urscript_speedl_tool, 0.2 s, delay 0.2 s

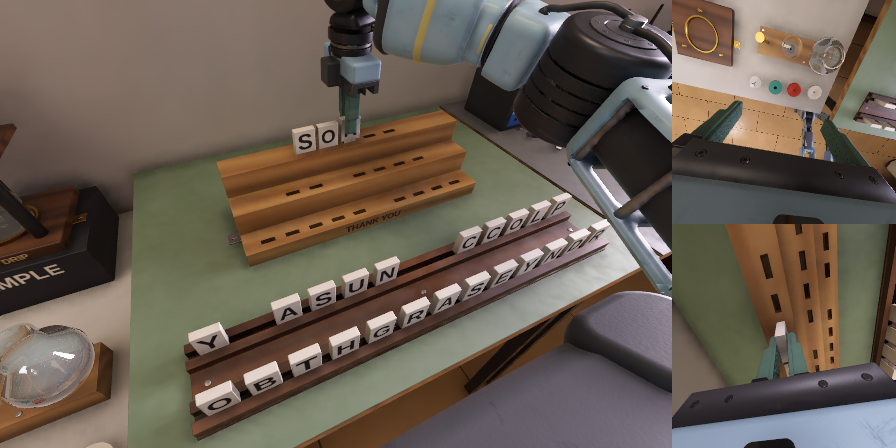R 22 274 516, 0 100 0, 40 0 -92, 11. L -462 172 20, 0 100 0, 91 0 41, 110. Base. Head -24 46. Camera 1289, 0 72 69, 100 0 0

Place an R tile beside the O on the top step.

speedl(in_tool([0.000, 0.000, 0.000, 0.00, 0.00, 0.00]), a=5) # right
rq_move(199) # right
speedl(in_tool([0.000, 0.000, 0.000, 0.00, 0.00, 0.00]), a=5) # left
rq_move(0) # left
set_base([0.000, 0.000, 0.00])
set_head([0.00, 0.00])
